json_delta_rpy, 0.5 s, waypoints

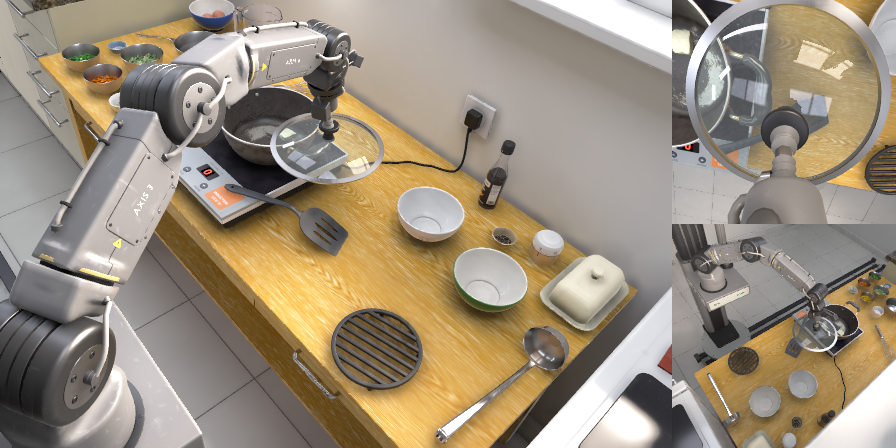R 693 257 241, 22 8 -97, 44 -90 2, 0. Base. Camera 68 -425 896, 50 50 -71, 76 -64 8

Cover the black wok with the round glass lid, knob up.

{"arm": {"position": {"x": -0.4, "y": 0.0, "z": 2.2}, "rotation": {"roll": 0.1, "pitch": -0.2, "yaw": 0.0}}, "base": {"forward": -2.5, "left": 137.6, "turn_left": 0.1}}
